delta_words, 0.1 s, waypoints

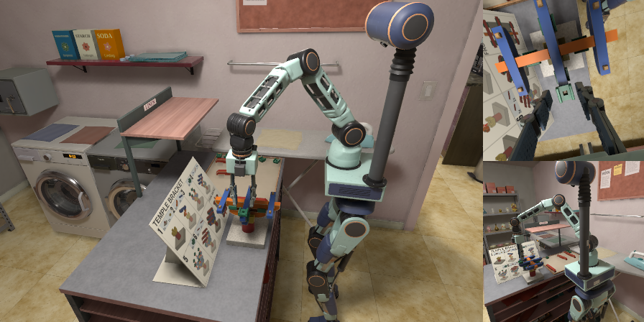R -13 614 795, -1 100 0, 98 1 -19, 46. Base. Camera 844, -2 50 87, 100 3 0

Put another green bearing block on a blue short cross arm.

R right 4 up 6 away 23 cw 1 B500500501
